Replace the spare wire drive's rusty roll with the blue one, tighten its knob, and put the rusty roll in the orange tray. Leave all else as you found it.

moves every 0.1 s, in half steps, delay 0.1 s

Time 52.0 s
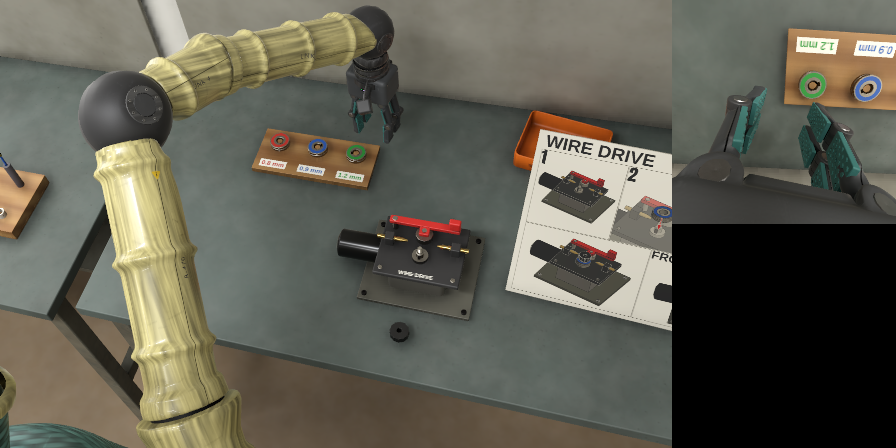C556 R491786496501600500413501549050e415682416

R399500510e468474473
R409500508e499456468
R431498507500502500500e512458473
R450500505e505476482
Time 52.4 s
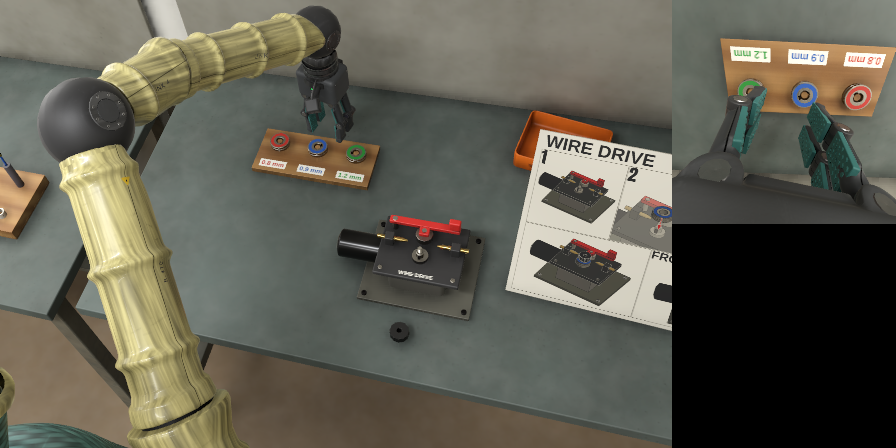C556 R470786499500600500413500550050e407678410

R469500503e499492492
R487498501501500502500e497498497
hold
R502500499
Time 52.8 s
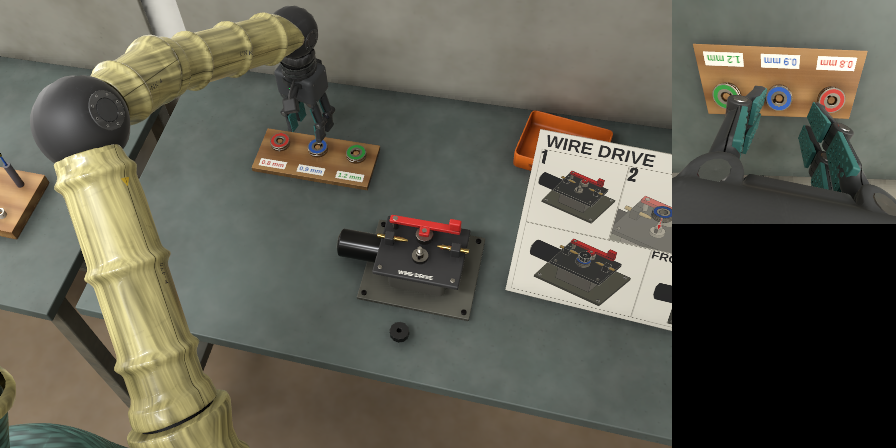C556 R462786499500600500414500551050e407675408

hold
R506504499500520500500
R516508497500548500500e508506507
R521524497500572500500e506514513
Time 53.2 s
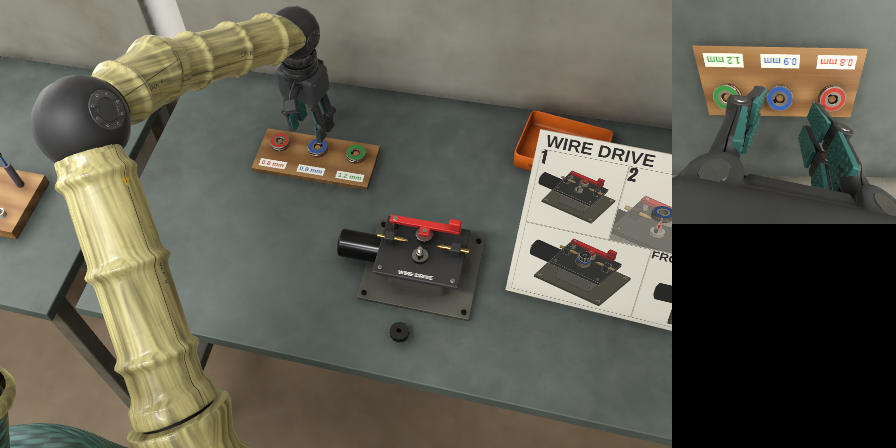C556 R463786499500600500417500556050e406675408

R521538497500586500500
R512546497499584498500e494530520
R504546498499574498500e498524516
R504538498502550499500
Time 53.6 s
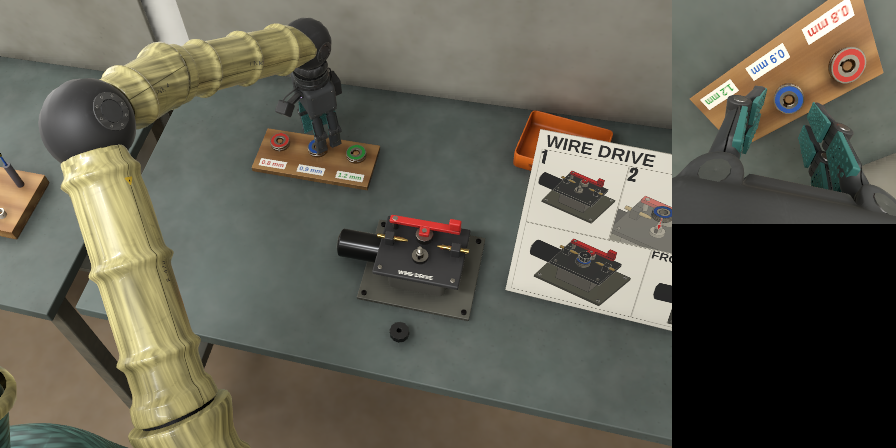C556 R467793499500600499463501593050e406680412

R501530497
R499518498500504500500
hold
hold
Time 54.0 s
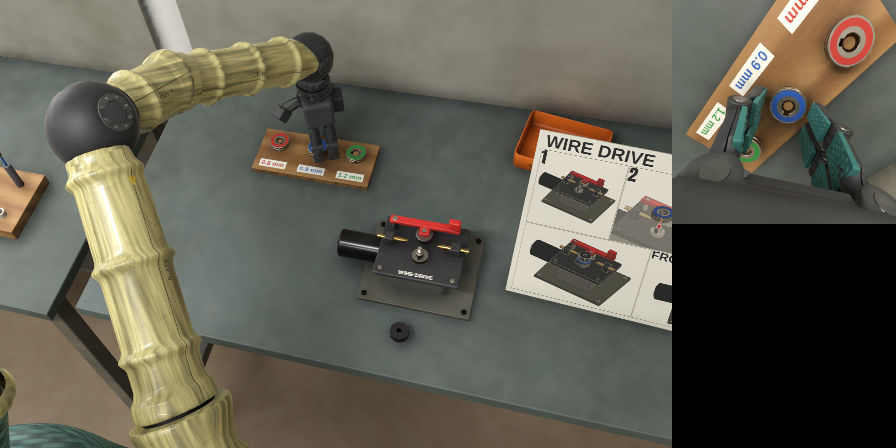C556 R467800499500600500485500599050e406684414

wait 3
R500500500500500500460
R498500501500500500460
R498500501500500500460
hold
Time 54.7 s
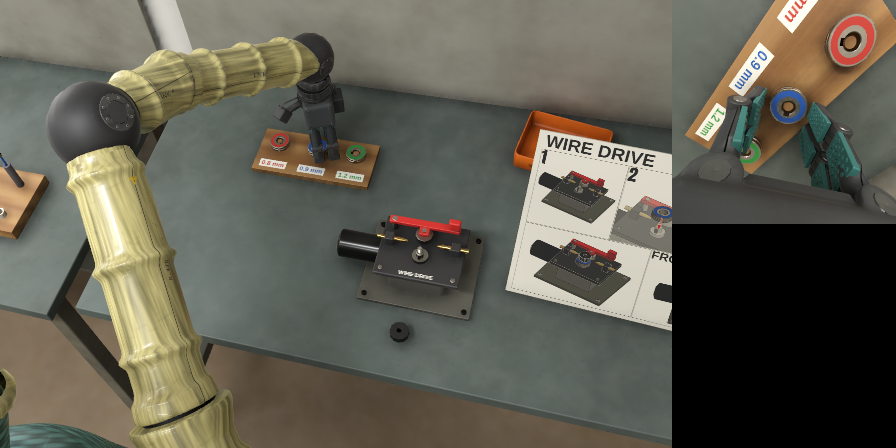C556 R467800499500600500485500599050e406684414

hold
hold
R499498498500500500460
R499498498500500500490
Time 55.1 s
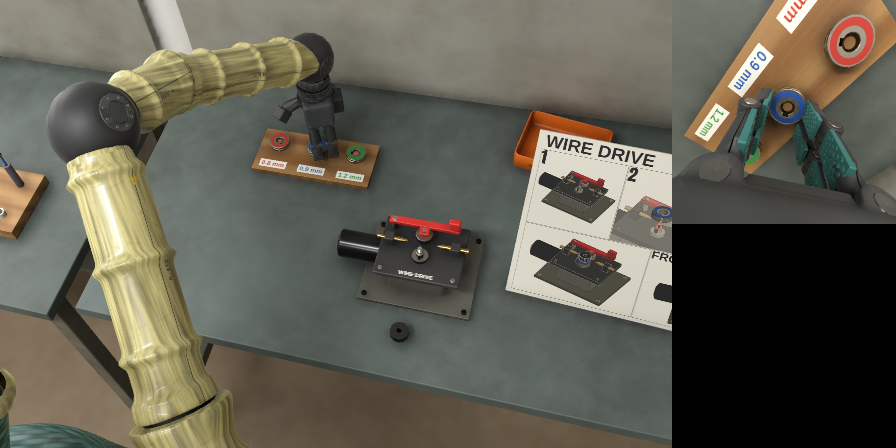C556 R467800499500600500485500599036e406684414

R500494500500500500490
R500480500500502500490
R501458497500510500500e512470483
R505434491502522499500e512456473
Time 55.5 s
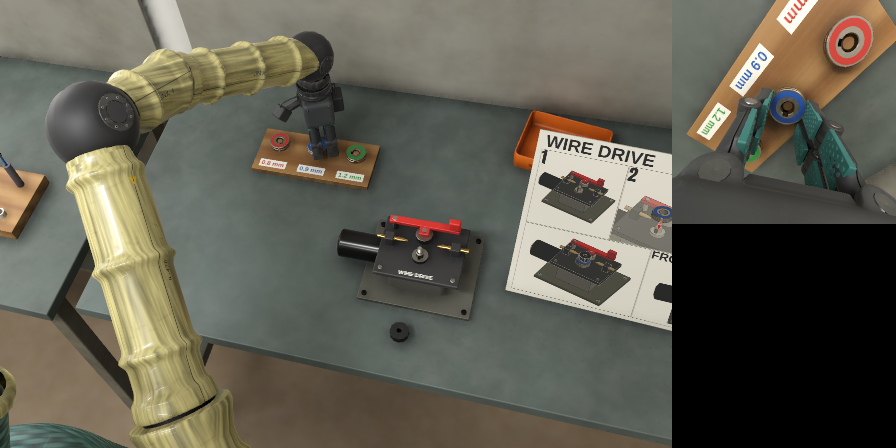C556 R467799499500600500485500599036e406683414

R511418480502532499500e504452465
R519416460500542500500e507444457
R529424443498548501500e510440454
R541442425498552501500e515440451
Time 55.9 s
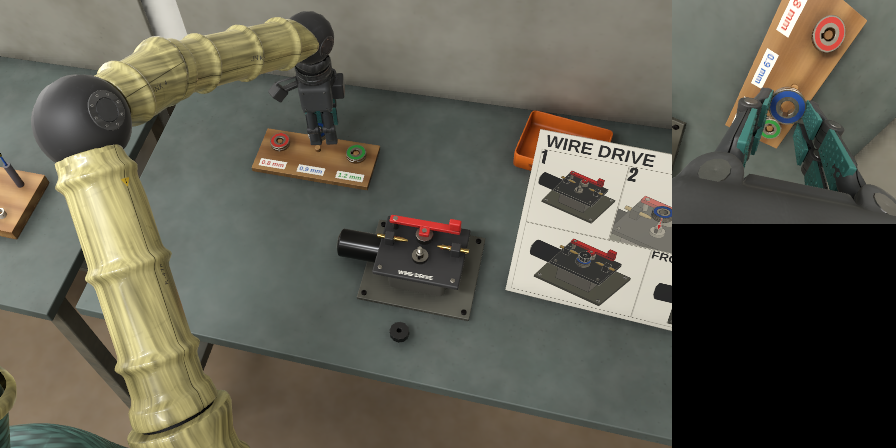C556 R470783494500600501509499600036e408672406

R547462415500556500500e504454456
R549478410500560500500e508458459
R548488408497562499500e509464465
R550494407497562499500
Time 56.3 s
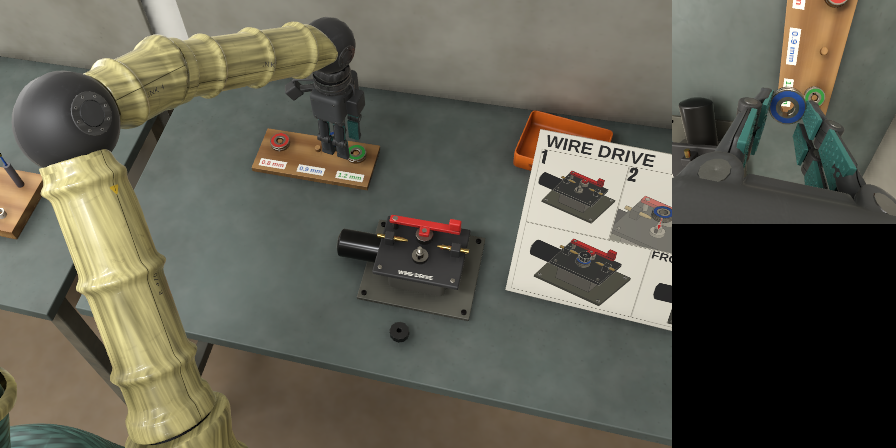C556 R479774476500600501549499587036e410661395

R550496407499564498500e493484479
R548496408499564498500e509474472
R549494405498564501500
R551494404498562501500
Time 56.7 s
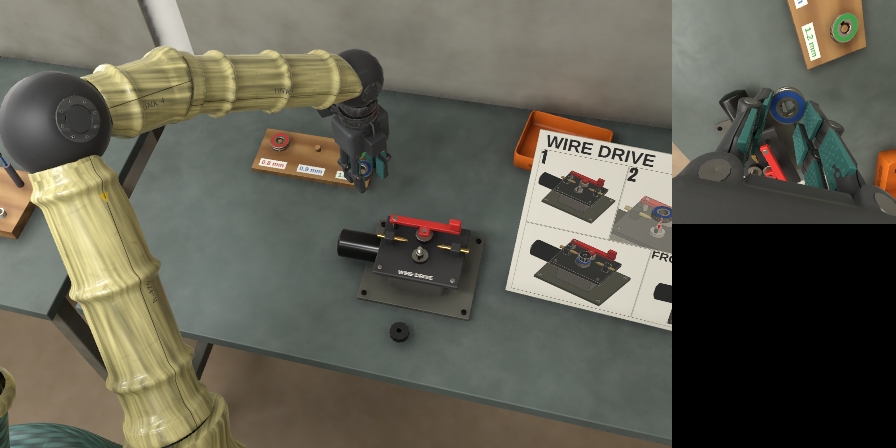C556 R490773456500600501584499554036e411655389

R548494408499560498500
R548494408499556498500
R548498408497552499500
R546510418497548499500
